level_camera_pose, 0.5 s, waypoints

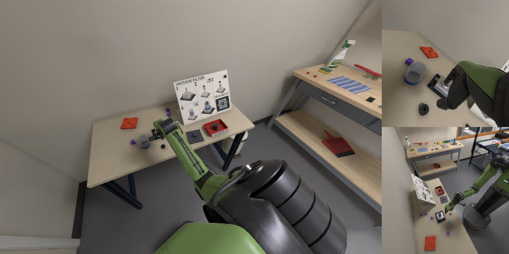R -179 592 478, -8 99 13, -51 -15 85, 30, tips 15 16 125, 15 79 125, 6 43 74, -10 40 66. Head -38 48. Camera 1544, 0 74 67, 100 0 0
R455648370492599513449485585030t500500500i500500500m500500500r500500500 E500500

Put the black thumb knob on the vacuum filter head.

R457661364500600500447500585030m500500499r500501499 E501500
